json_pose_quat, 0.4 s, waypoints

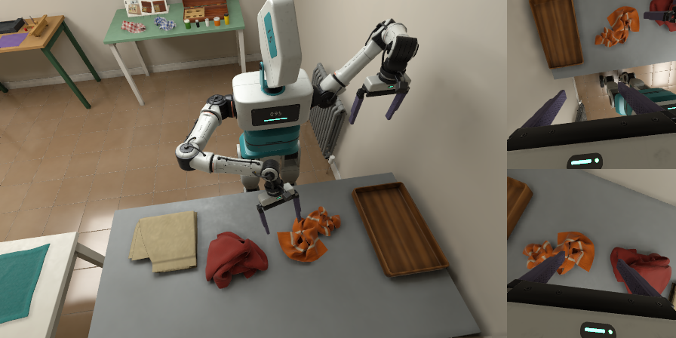R 542 -34 208, 40 14 -91, 27 -96 -4, 128. L 300 322 496, 0 0 -100, 0 -100 0, 128. Base. Camera 917 -160 1143, -58 4 -82, 12 99 -4
{"right": {"position": [0.542, -0.034, 0.208], "rotation": [0.047, -0.968, -0.127, -0.211], "gripper": 0.128}, "left": {"position": [0.300, 0.322, 0.496], "rotation": [0.000, 1.000, 0.000, 0.000], "gripper": 0.128}, "base": [0.000, 0.000, 0.000]}

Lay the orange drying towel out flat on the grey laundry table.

{"right": {"position": [0.505, -0.075, 0.172], "rotation": [-0.001, -0.996, -0.001, -0.087]}, "left": {"position": [0.305, 0.318, 0.491], "rotation": [0.039, 0.998, 0.040, 0.011]}}
